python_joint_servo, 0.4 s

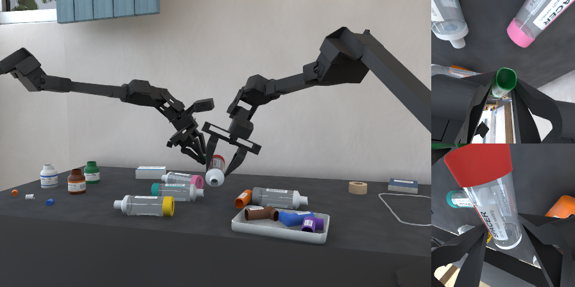R joints 38 50 48 24 79 -163, 465 -46 884, -19 36 -91, 26 -88 -40, 42. L joints 37 53 43 24 57 -61, 551 8 899, 17 -55 -81, 98 5 18, 22. Camera -369 -242 1060, 97 23 -12, 23 -97 1
right.servo_j([0.668, 0.865, 0.840, 0.422, 1.370, -2.847])
right.gripper.move(0.042)
left.servo_j([0.653, 0.922, 0.746, 0.413, 0.988, -1.070])
left.gripper.move(0.022)

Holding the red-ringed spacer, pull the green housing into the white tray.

right.servo_j([0.668, 0.864, 0.808, 0.420, 1.404, -2.836])
right.gripper.move(0.032)
left.servo_j([0.647, 0.931, 0.695, 0.417, 1.046, -1.027])
left.gripper.move(0.012)
